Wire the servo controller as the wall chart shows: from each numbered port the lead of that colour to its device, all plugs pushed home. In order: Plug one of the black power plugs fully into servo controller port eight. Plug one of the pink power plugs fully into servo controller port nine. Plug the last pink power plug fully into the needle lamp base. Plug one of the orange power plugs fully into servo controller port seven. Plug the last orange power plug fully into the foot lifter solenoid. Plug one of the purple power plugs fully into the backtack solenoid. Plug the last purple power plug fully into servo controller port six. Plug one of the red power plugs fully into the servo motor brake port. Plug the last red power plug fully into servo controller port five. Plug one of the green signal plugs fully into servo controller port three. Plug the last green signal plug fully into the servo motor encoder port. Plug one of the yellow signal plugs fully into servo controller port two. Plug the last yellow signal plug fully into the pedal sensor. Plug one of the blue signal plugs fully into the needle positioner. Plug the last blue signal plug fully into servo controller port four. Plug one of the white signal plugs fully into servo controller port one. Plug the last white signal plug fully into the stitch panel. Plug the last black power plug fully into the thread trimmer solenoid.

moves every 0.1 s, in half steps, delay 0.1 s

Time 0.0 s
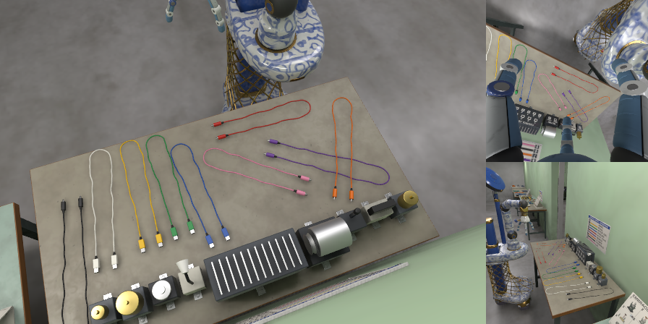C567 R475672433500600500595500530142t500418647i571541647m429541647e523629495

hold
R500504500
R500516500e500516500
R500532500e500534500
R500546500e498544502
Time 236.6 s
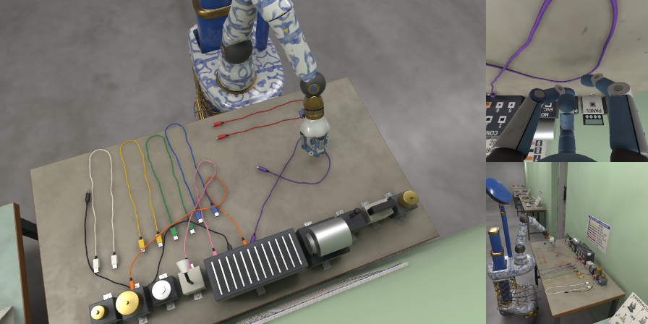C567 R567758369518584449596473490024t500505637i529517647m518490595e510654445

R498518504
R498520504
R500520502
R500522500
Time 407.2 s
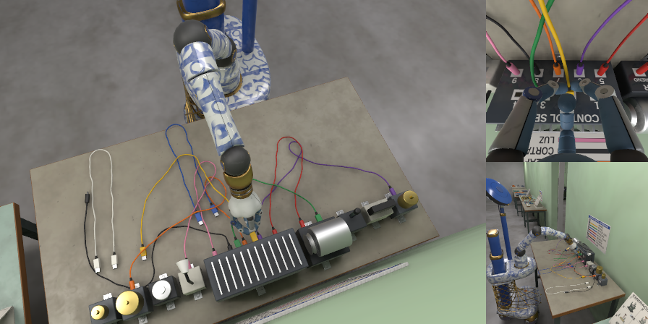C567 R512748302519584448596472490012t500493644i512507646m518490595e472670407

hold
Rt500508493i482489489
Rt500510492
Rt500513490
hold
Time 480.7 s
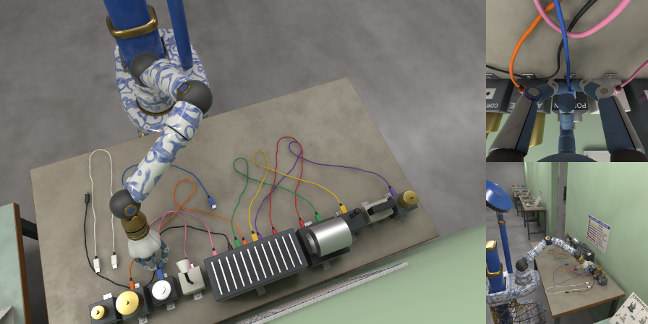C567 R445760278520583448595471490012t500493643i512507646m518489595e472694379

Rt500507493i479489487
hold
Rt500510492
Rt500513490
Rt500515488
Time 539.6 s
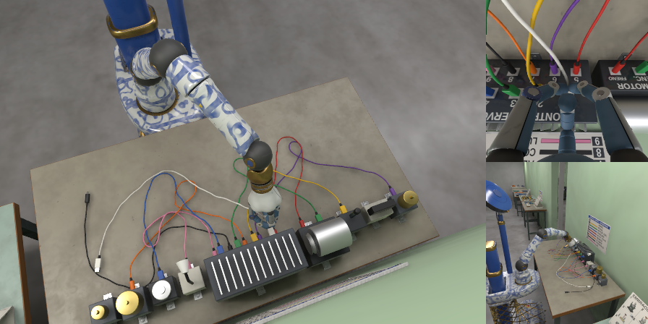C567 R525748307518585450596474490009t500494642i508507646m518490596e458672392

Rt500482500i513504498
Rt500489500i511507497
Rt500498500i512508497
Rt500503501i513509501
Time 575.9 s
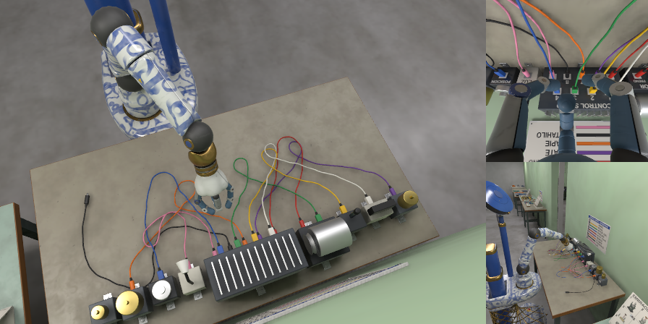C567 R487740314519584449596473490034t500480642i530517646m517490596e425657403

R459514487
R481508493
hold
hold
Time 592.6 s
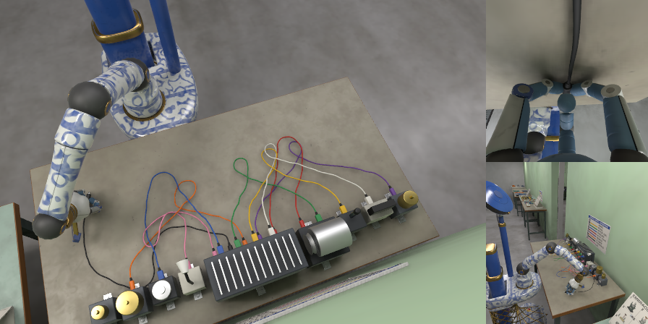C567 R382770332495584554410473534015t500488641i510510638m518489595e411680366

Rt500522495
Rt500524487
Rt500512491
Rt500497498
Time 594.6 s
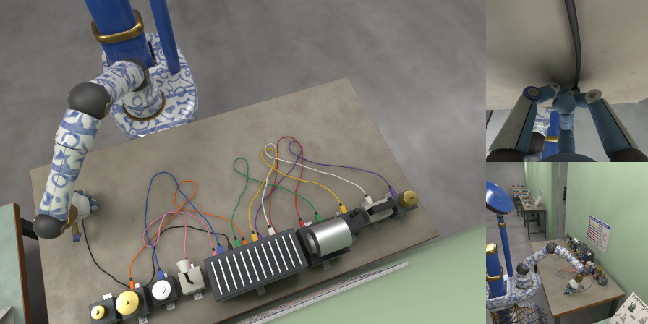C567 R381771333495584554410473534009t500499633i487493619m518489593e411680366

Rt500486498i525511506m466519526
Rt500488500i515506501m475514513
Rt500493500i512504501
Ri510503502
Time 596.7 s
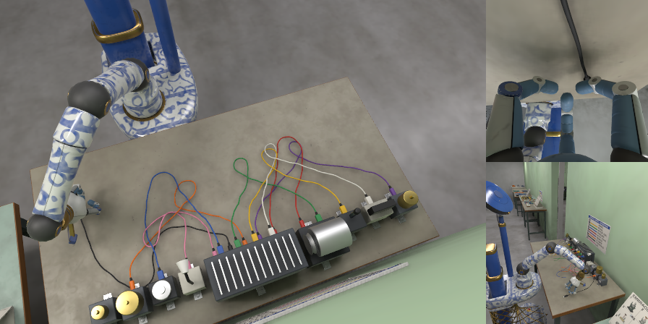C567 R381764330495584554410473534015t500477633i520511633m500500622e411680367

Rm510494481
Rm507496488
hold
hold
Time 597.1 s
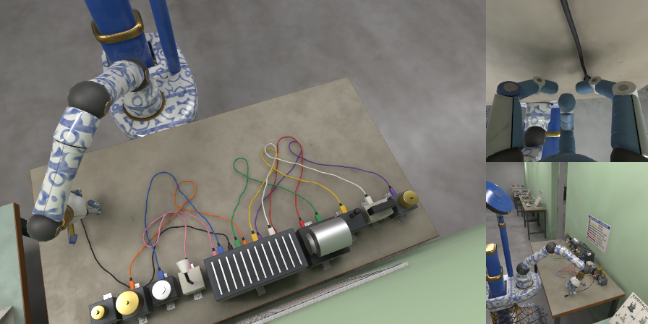C567 R381764330495584554410473534027t500477633i520511633m516491598e411680367

R500478494
R499456488
R500440480
R500438478
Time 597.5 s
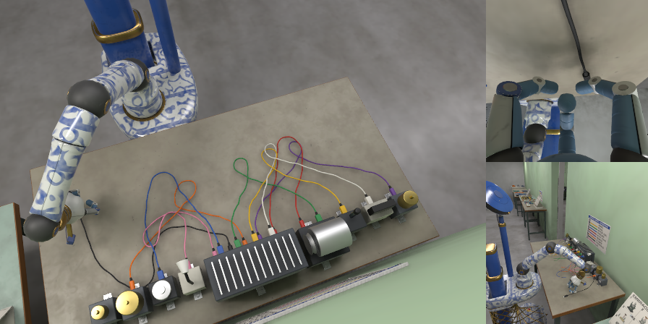C567 R381761329495584554410473534029t500477633i520511633m518490595e411679367

R501452482
R501470490
R500486496
hold
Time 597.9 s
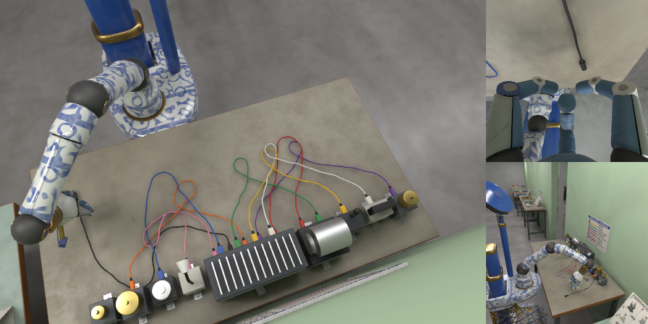C567 R382750325495584554410473534029t500477633i520511633m518490595e410680367

hold
hold
hold
R492510507500490500500
R483522515500478500500
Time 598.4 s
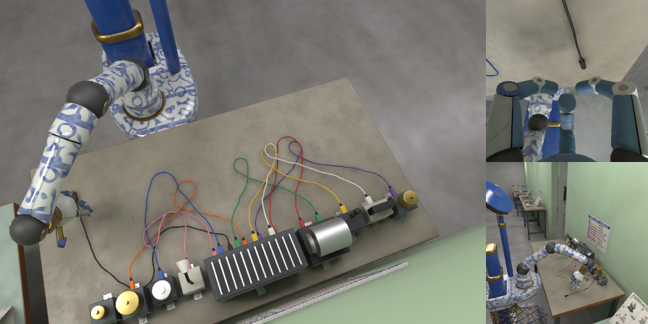C567 R382749325495584554410473534029t500477633i520511633m518490595e410680367

R478532522500470500500e499482516
R474538522500464500500
R470544524500462500500
R474544522500464500500
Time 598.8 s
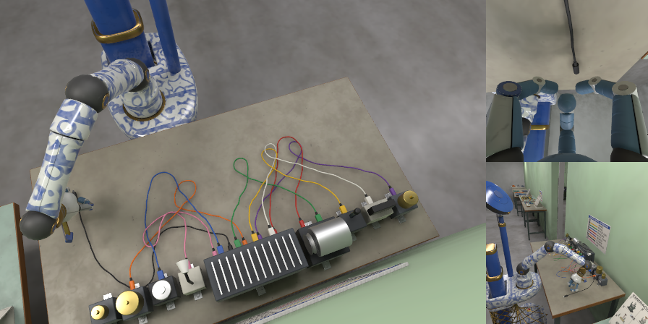C567 R376756329484584552405473515029t500477633i520511633m518490595e410677370

R479534518500474500500
R487522511498484500500
hold
R500502502
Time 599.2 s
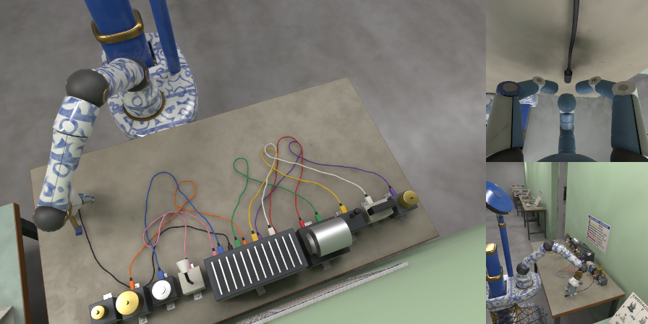C567 R372764333475584548404473496029t500477633i520511633m518490595e411675372

R500500500
hold
hold
R496506506
R495514512
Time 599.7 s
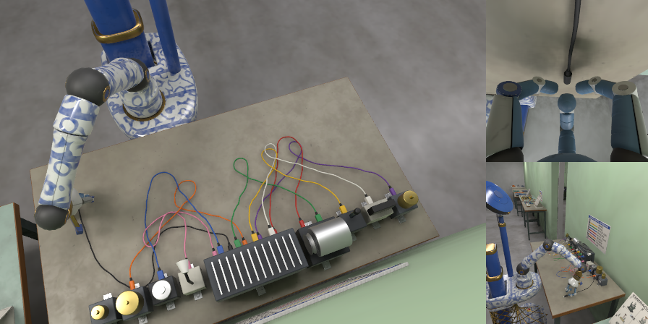C567 R372764333474584548404473495029t500477633i520511633m518490595e411674372

R495522512
R497526508
R498524504
R498518502
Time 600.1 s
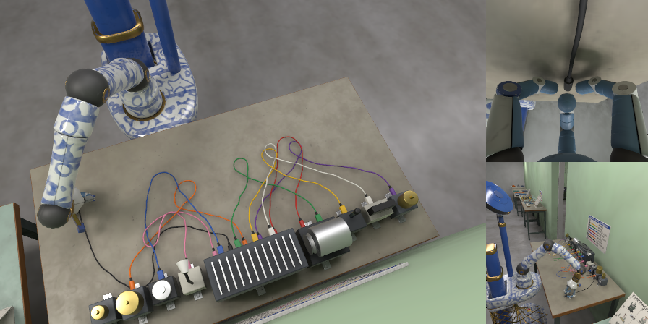C567 R371769335474584548404473495029t500477633i520511633m518490595e411675372

R500510500
hold
hold
Rt500511507i489493503
Rt500516507
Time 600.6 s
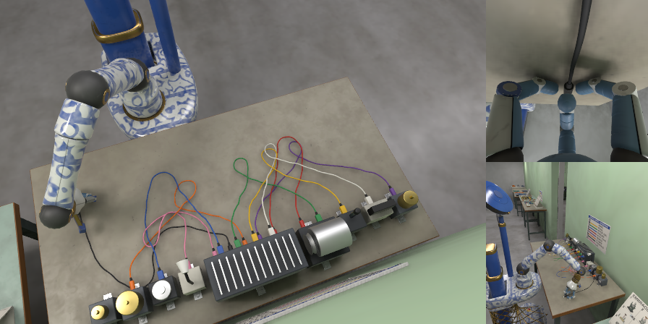C567 R371771335474584548404473496028t500477632i519512632m518490595e411675371

Rt500512505i492495502
R498504500t500505502i495495499
Ri494492497
Rt500502501
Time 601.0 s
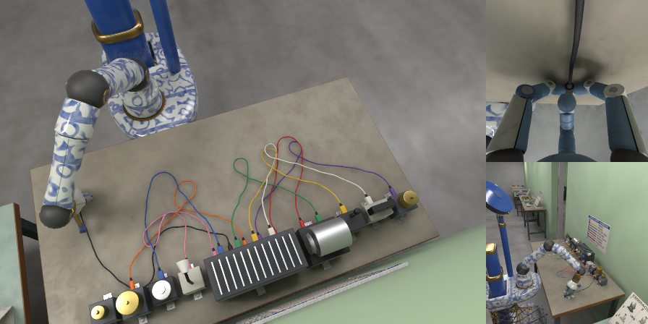C567 R371770335474584548404473495016t500490639i513511638m518490595e411675371

hold
Ri494492496
hold
hold
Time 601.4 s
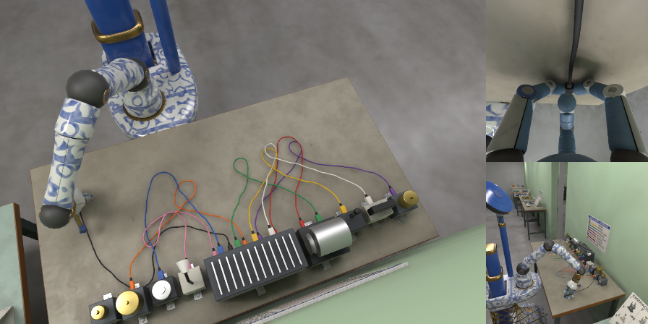C567 R371770335474584548404473495016t500490640i513510638m518490595e411675371

Rt500515499i487490498
Rt500516498i486489495
Rt500514498i486487494
Rt500510497i486482490
hold
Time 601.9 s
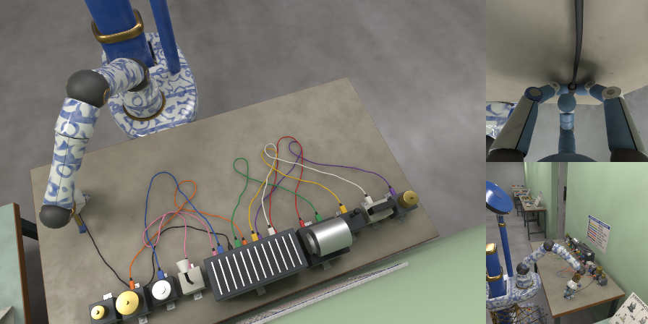C567 R371770335474584547404473495014t500496643i512515642m518490595e411675371

Ri486480489
hold
hold
hold
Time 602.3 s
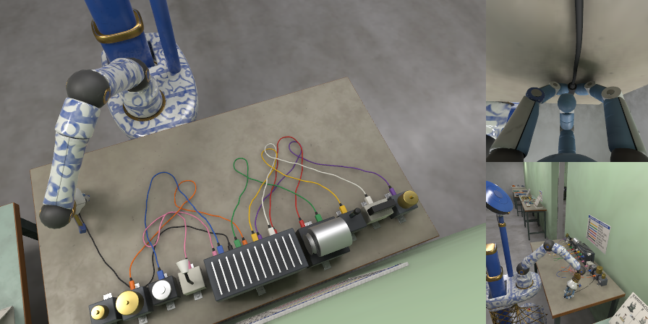C567 R371770335474584547404473495014t500496643i512515642m518490595e411675371

R496500500
R500488496
R507474483
R516460471
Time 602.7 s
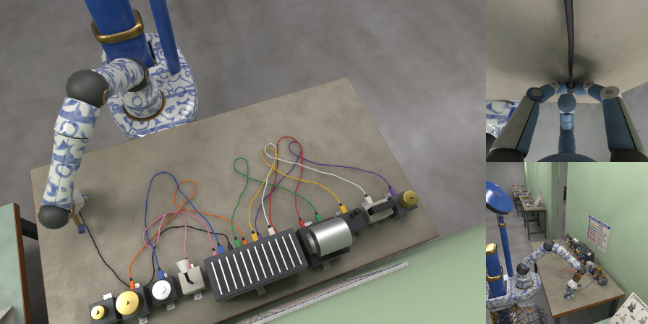C567 R371768334474584548404473496014t500493646i511513642m518490595e411675371

R512442473502496502500t500513492i488483490
R505428482502490502500
R499432482500478500500
R496446476500470500500i489483490
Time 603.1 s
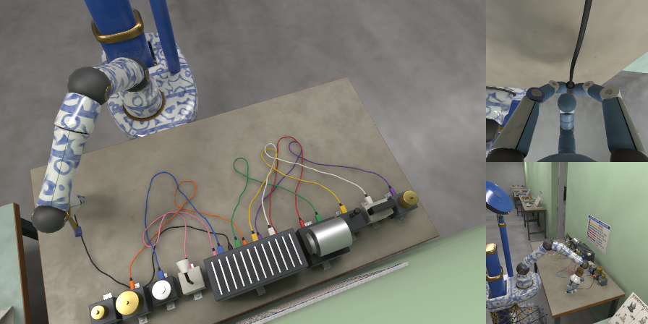C567 R373755329471584546404472490014t500492646i510513642m518490595e412674373

R496466470502466500500
R496484470502464500500
R498494470500462500500
R498496472500464502500
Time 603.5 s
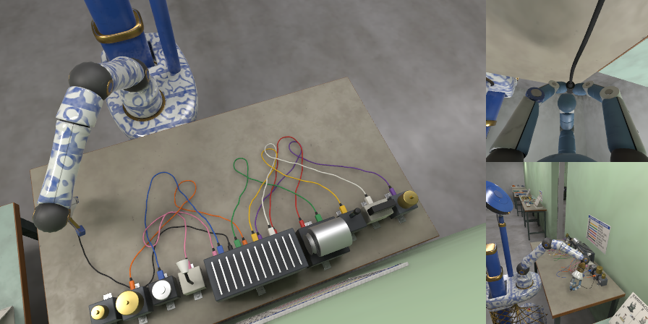C567 R372749323461584538410473466014t500492646i511513642m518490595e413672375

R498498472500464502500
R498502472500464500500
R500502474500464500500
R500502474500464500500
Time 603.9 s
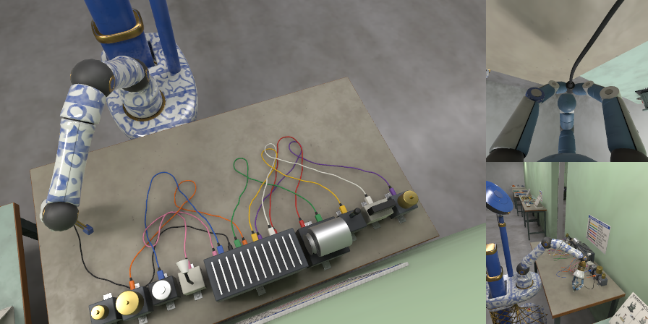C567 R371749316452583527422473443014t500492646i511513642m518490595e415671376

R500502474498462500500
R500502476498464500500
R500500476500464500500
R500500476500464500500
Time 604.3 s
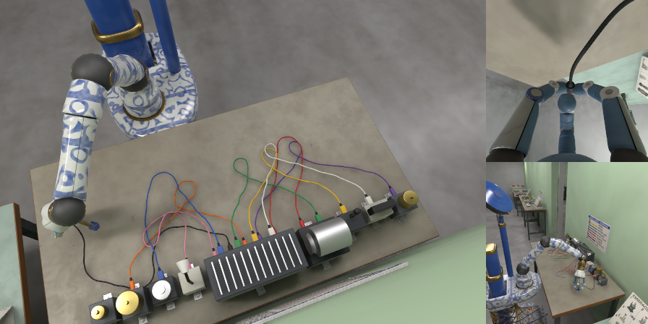C567 R371749310446583513440473425014t500492646i511513642m518490595e415669378

R502498476500464500500
R502498478500464500500
R502500478498464500500
R502500480498464500500
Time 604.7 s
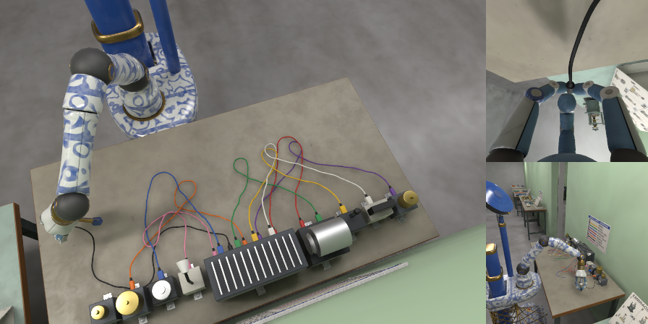C567 R371749305445583498462473411014t500492646i511512642m518490595e415667381

R504498480500464500500
R506500477500464500500
R506500477500464500500
R506500479500464500500
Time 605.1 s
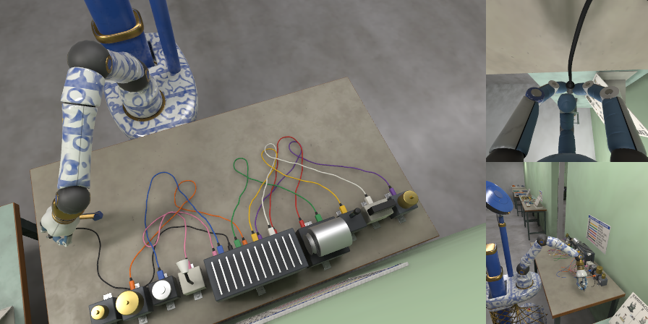C567 R372749300447583484487473405014t500492646i511512642m518490595e414665384

R507500481500464500500
R509498481498464500500
R509500481498464498500
R510500479500464498500
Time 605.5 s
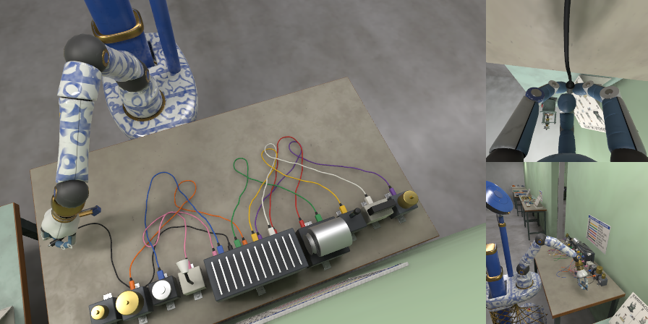C567 R374749295453583470512473405014t500492646i511512642m518490595e412663387

R511500481500464500500
R511502481500464500500
R511502481500464500500
R513502483500464500500
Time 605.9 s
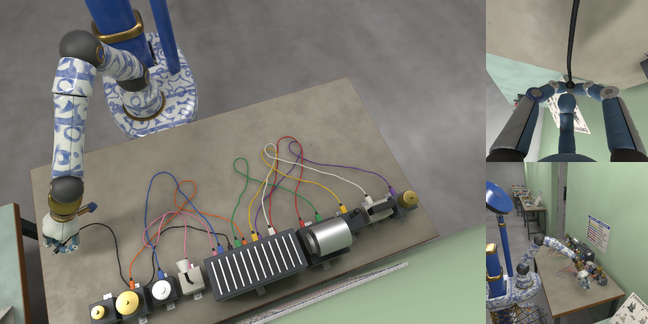C567 R377750291463583459537473411014t500492646i511512642m518490595e409662389

R515502483500464500500
R515502483500464498500
R515502483500464498500
R517502483498464500500
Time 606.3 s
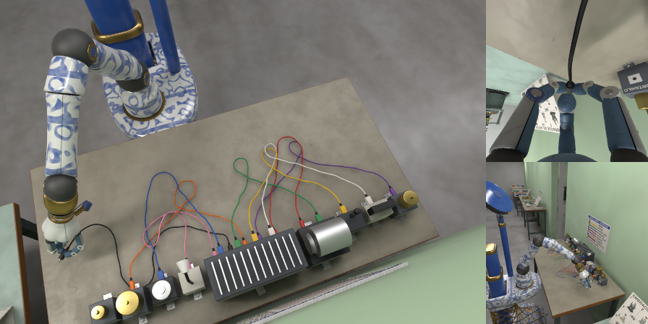C567 R380750286475584451559473424014t500492646i511512642m518490595e404662390

R519502483500464500500
R519502485500464500500
R521500484500464498500e454510499
R525498482500462498500
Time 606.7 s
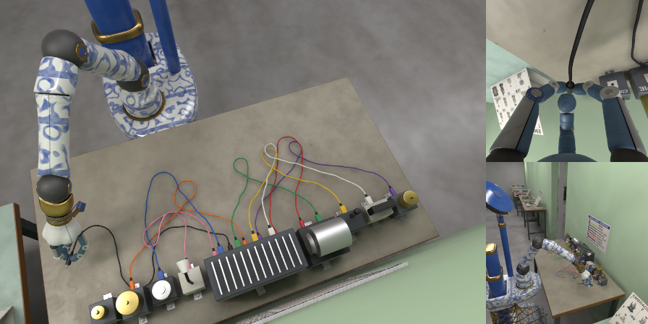C567 R385750283489583446577473442014t500492646i511512642m518490595e398663390

R525496482500462498500
R527496484500464500500
R529492482500464500500
R533490481500464498500
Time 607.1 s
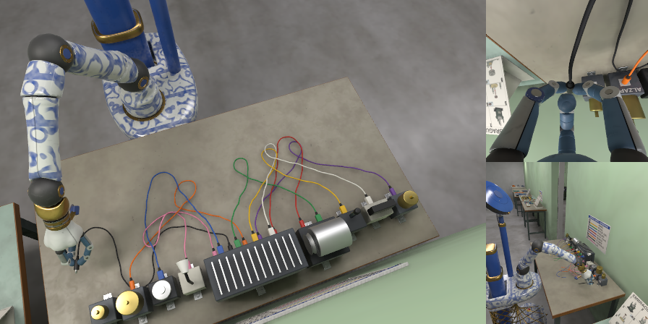C567 R390750279502584445588473462014t500492646i511512642m518490595e389666389

R539486481498464498500
R541482483498466500500
R531484486500474500500
R517490493500484498500
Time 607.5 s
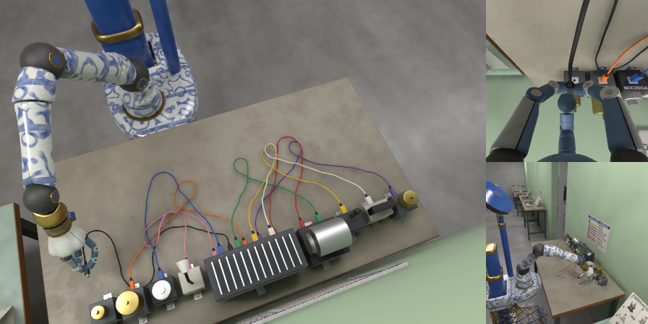C567 R399746275517583448596473488014t500492646i511512642m518490595e383670387

R508496497
hold
hold
hold
hold
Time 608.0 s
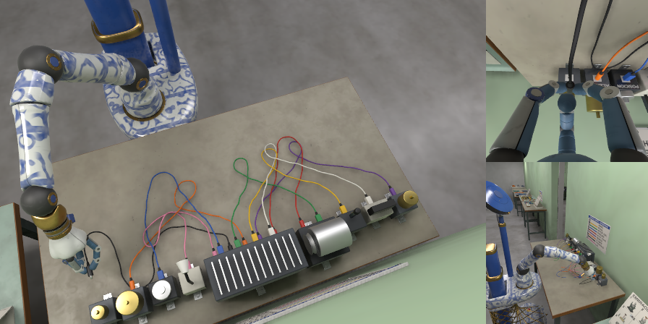C567 R401745275520583448596472493014t500492646i511512642m518490595e381671386

R507520489502502500500
R513540481504506502500
R516556473504506502500
R514558473502504502500
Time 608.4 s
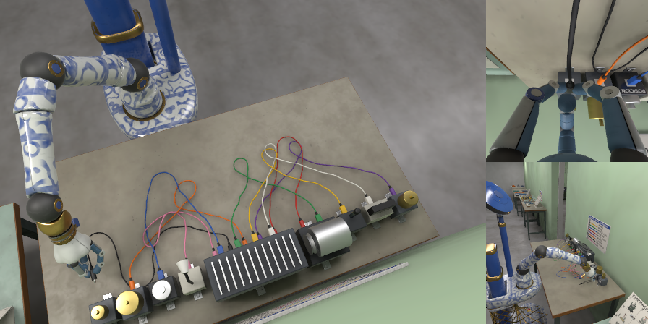C567 R402750273519584449596472491014t500492646i511512642m518490595e382673382

R514550467502504500500
R515536465
R514522471
R510510477
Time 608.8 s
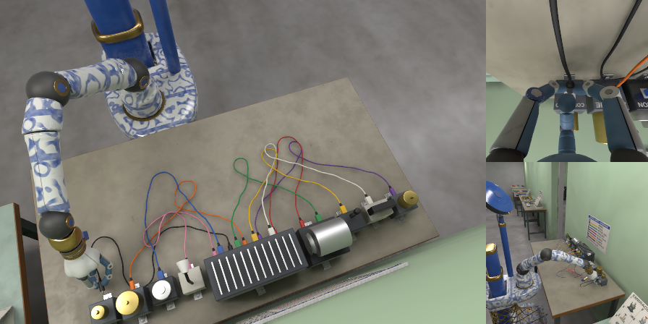C567 R406761265518585451595473488014t500492646i511512642m518490595e384680373

R505502484
R503498490
hold
hold
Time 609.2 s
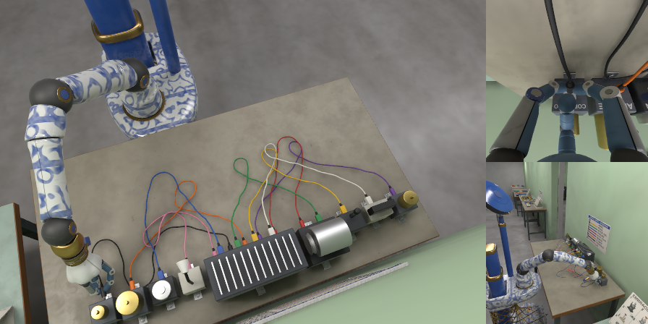C567 R407762262518585450595473488014t500492646i511512642m518490595e386683370

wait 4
R500498498
R502498494
R501500492
R504500494
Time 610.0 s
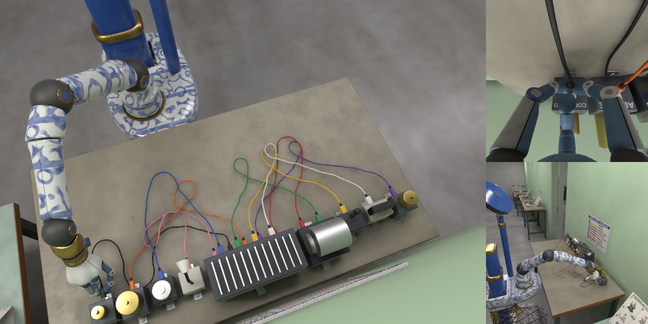C567 R407762261518585450595473488014t500492646i511512642m518490595e386683370

R506500496
R509500489
R513500487
R511500487
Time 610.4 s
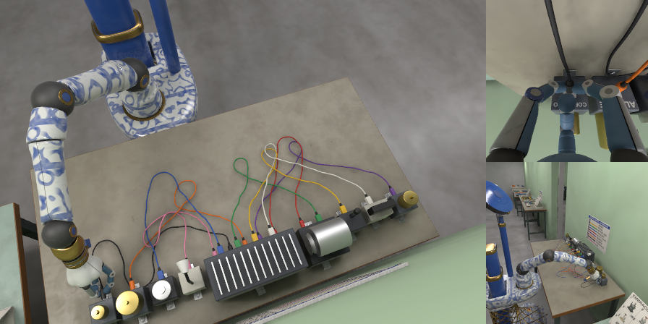C567 R408761260518585451595473487014t500491647i512510642m518490595e386684369

hold
hold
hold
Rt500485501i514508500
Rt500480501i516508501
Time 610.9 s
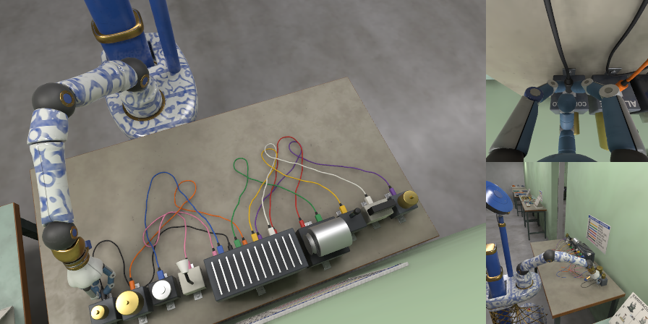C567 R408761260517585451595473487015t500490647i513509642m518490595e387685368

Rt500481500i518510502
Rt500498497i510506503
Rt500512495i500500503
Rt500515496i496497503
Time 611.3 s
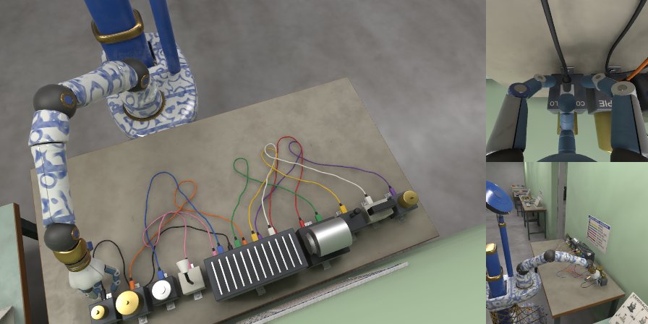C567 R409762259518585450595473488039t500472646i530517644m518490595e387685367

Rt500511497i495497502
hold
Rt500506496i498499500
Rt500506494
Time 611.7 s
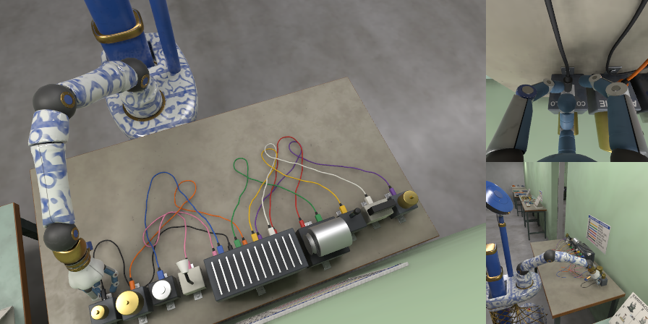C567 R409762259518585450595473488026t500487642i526515647m518490595e387685368

Rt500503495
Rt500502495
Rt500501495
R500498502t500503494
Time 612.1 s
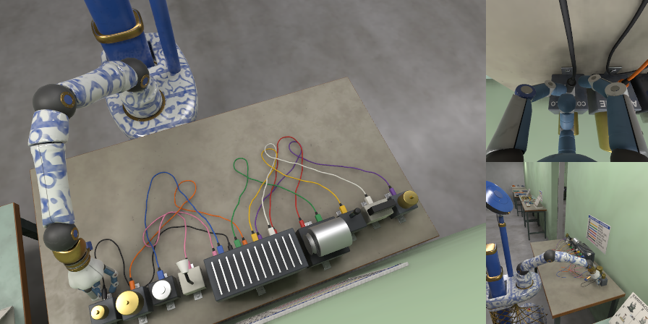C567 R409762259518585450595473488023t500490637i525514646m518490595e387685368

R497500510t500504494
R493502519498498500500t500502501
R490504523t500498507
R490504523498498500500t500496508
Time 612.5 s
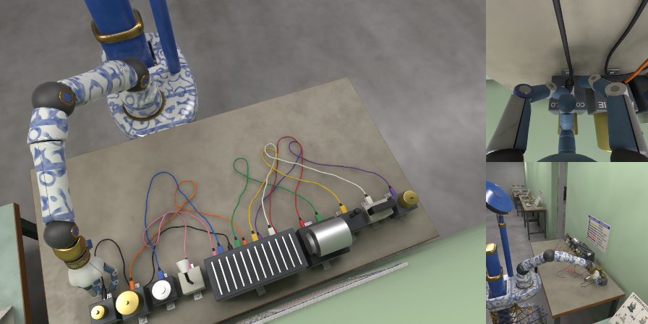C567 R408762261518585450596473488021t500494631i525514646m518490595e386683369

R493502515t500496506
Rt500497504
Rt500498503
hold
